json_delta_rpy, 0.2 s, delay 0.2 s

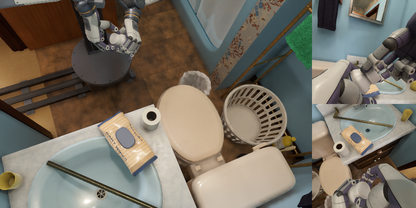R 465 31 1087, 1 68 -73, 59 -59 -55, 34, tips 16 22 124, 23 72 125, 4 71 125, -10 43 56, -22 42 51. L 491 31 1030, 42 -74 -52, -90 -24 -37, 13, tips 18 -9 126, 20 -39 115, 5 -35 100, -9 -29 97, -37 -67 113. Base. Camera 994 -68 1826, -30 19 -94, 37 93 7

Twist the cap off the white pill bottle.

{"right": {"position": {"x": 0.0, "y": 0.3, "z": 0.4}, "rotation": {"roll": -0.7, "pitch": -7.5, "yaw": 8.8}, "grip": 0.19, "thumb": {"thumb_x": -1.3, "thumb_y": -0.5, "thumb_z": 0.6}, "index": {"index_x": -0.1, "index_y": -1.9, "index_z": -0.5}}, "left": {"grip": 0.00}}
